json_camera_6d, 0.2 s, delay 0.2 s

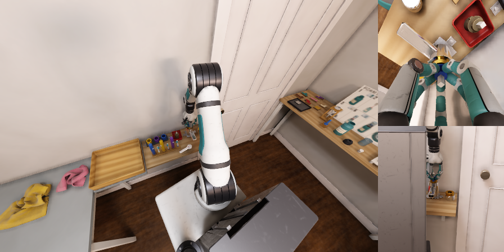R 5 -13 1007, 0 63 78, -17 -77 62, 18, tips 0 -18 145, 16 -6 146, 10 14 146, -10 13 146, -16 -5 146. Camera 900, 0 -63 -78
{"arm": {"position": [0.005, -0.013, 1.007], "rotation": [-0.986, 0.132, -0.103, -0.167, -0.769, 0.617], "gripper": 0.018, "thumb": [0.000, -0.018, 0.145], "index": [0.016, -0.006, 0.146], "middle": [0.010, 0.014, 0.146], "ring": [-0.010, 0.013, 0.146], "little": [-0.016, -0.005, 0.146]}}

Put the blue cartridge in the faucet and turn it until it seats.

{"arm": {"position": [0.005, -0.012, 1.007], "rotation": [-0.986, 0.134, -0.104, -0.169, -0.768, 0.618], "gripper": 0.027, "thumb": [0.000, -0.024, 0.145], "index": [0.023, -0.008, 0.146], "middle": [0.014, 0.018, 0.146], "ring": [-0.014, 0.018, 0.146], "little": [-0.022, -0.008, 0.146]}}
